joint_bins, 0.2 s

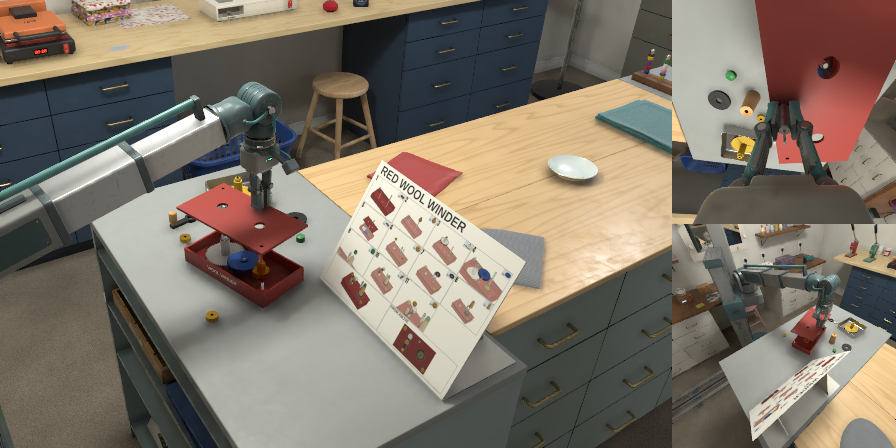R joints 63 102 151 151 0 -102 79, 382 -665 170, -1 1 -100, -60 80 1, 13. Torso joints 635. Base. Camera -911 -515 986, 80 -20 -56, -22 -98 4

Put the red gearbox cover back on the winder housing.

128 120 126 126 128 136 128 0 128 128 128 128
